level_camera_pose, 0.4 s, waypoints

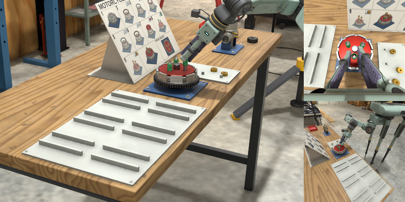R 126 511 1556, -57 79 24, 39 0 92, 17. Base. Camera 626, 1 40 92, 100 -2 0
R531628639443579524539500592017 B500500500

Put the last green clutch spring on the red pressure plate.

R531632639443579524539500592032
